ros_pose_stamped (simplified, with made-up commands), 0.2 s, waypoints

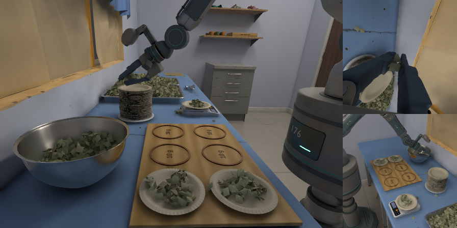R 756 -200 222, 78 -21 -59, 57 -16 80, 10. Base. Camera 617 531 342, -6 -94 -33, -100 5 3
pose: {position: {x: 0.7563, y: -0.1997, z: 0.2222}, orientation: {x: 0.710, y: 0.541, z: 0.275, w: 0.357}}
gripper: {position: 0.0101}
base: {forward: 0.0000, left: 0.0000, turn_left: 0.000}

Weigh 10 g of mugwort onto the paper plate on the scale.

pose: {position: {x: 0.7231, y: -0.2504, z: 0.2226}, orientation: {x: 0.732, y: 0.512, z: 0.256, w: 0.370}}
gripper: {position: 0.0099}
base: {forward: 0.0001, left: -0.0002, turn_left: 0.000}
